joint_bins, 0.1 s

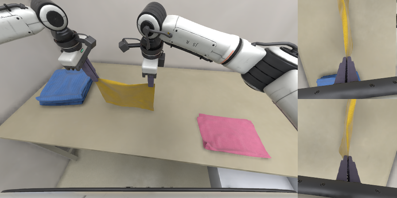R joints 87 11 -76 83 -106 99 -14, 521 -9 1035, 21 -1 -98, 97 -12 21, 3. L joints 101 47 -95 91 91 -84 -52, 551 252 1041, 20 -2 -98, -97 12 -20, 2. Torso joints 407. Base. Head 0 50. Camera 147 0 1371, 64 0 -77, 0 -100 0

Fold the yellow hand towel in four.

128 137 128 137 127 128 128 10 128 122 129 131 124 130 137 0 128 128 128 128 128 128
